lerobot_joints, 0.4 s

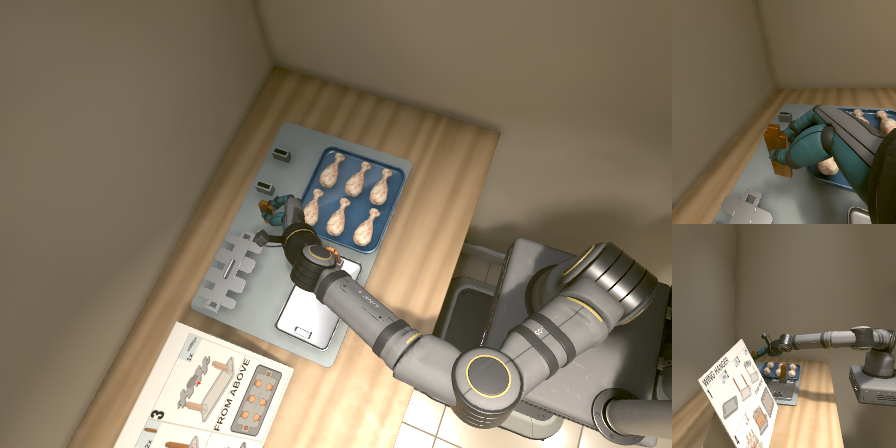R joints -64 78 -77 90 36 26 119, 650 32 111, 80 3 -60, -2 -100 -8, 3, tips 12 31 105, 17 47 106, 4 47 105. Torso joints 576. Base. Camera 329 283 964, 20 -30 -93, -93 -37 -8
{"j1.pos": -64.4, "j2.pos": 77.8, "j3.pos": -76.5, "j4.pos": 89.7, "j5.pos": 35.8, "j6.pos": 26.2, "j7.pos": 119.0, "grip.pos": 4, "thumb_x.pos": 12.5, "thumb_y.pos": 31.0, "thumb_z.pos": 104.5, "index_x.pos": 16.9, "index_y.pos": 46.6, "index_z.pos": 105.8, "middle_x.pos": 3.6, "middle_y.pos": 47.5, "middle_z.pos": 105.2, "t1.pos": 575.6, "forward.pos": 0.0, "left.pos": 0.0, "turn_left.pos": 0.0}

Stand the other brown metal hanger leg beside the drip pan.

{"j1.pos": -83.2, "j2.pos": 75.1, "j3.pos": -79.6, "j4.pos": 98.7, "j5.pos": 35.8, "j6.pos": 35.9, "j7.pos": 125.9, "grip.pos": 0, "thumb_x.pos": 13.9, "thumb_y.pos": 43.8, "thumb_z.pos": 100.0, "index_x.pos": 17.0, "index_y.pos": 38.7, "index_z.pos": 102.3, "middle_x.pos": 3.8, "middle_y.pos": 44.1, "middle_z.pos": 103.6, "t1.pos": 575.6, "forward.pos": -0.2, "left.pos": 0.0, "turn_left.pos": 0.0}
